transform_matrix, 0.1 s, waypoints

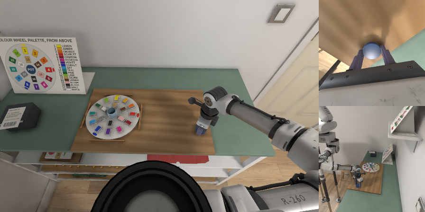R 565 -246 38, 1 0 -100, 79 -62 0, 50. Base. Head -7 53. Camera 244 -9 671, 60 -7 -80, -12 -99 0
matrix: 0.617 0.787 0.006 0.565 0.787 -0.617 0.001 -0.246 0.005 0.004 -1.000 0.038; gripper: 0.050
base: 0.000 0.000 0.000
head: -0.121 0.926

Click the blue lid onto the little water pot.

matrix: 0.618 0.787 0.002 0.567 0.786 -0.618 0.012 -0.237 0.011 -0.006 -1.000 0.070; gripper: 0.040
head: -0.113 0.925
